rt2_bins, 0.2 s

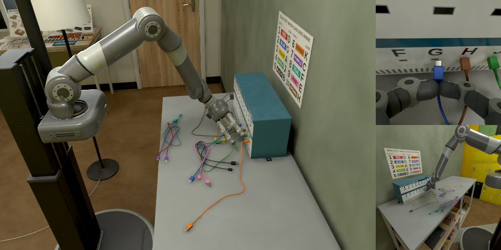R 749 181 65, 66 -13 -74, -12 -99 7, 0, tips 0 -11 159, 30 109 169, 0 9 162, -30 108 169. Base. Camera 509 -1015 893, 0 83 -55, 100 -4 -5

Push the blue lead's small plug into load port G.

0 128 128 128 128 128 128 255 128 128 128 128 128 128 128 128 128 128 129 128 128 128 128
